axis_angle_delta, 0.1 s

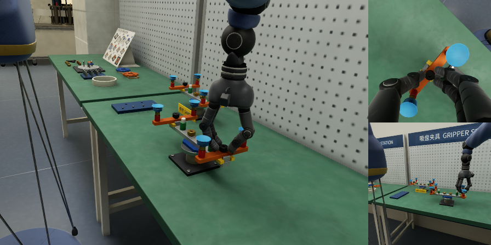R 571 -543 130, 0 0 -100, -61 79 0, 19, tips 0 -22 177, 15 20 178, -15 20 178. Base. Camera 152 -1046 446, 46 80 -38, 88 -48 6

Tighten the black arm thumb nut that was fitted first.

position: 0.2 -0.1 0.0; rotation: -0.07 0.27 -0.96 0.1; gripper: 1.4; thumb: 0.0 0.0 -0.1; index: 0.0 -0.5 0.0; middle: 0.0 -0.4 0.0
base: 0.0 0.0 0.0
